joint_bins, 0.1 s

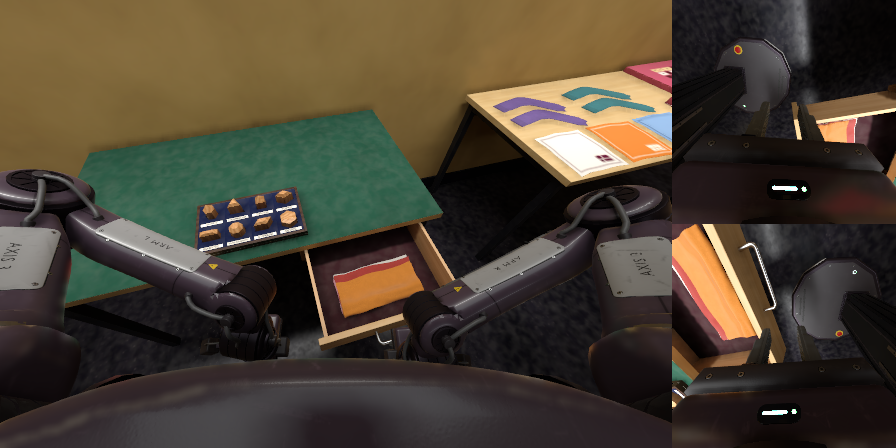R joints 77 36 -130 139 -61 -52 92, 200 -143 866, 17 3 -99, -98 -5 -17, 37. L joints 82 36 -123 140 -70 -32 100, 200 140 894, 0 0 -100, 100 -1 0, 40. Torso joints 808. Base. Head 0 54. Camera 127 0 1509, 58 0 -82, 0 -100 0

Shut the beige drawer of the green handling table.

130 136 113 128 161 116 94 86 128 128 128 128 128 128 128 93 128 128 128 128 128 128
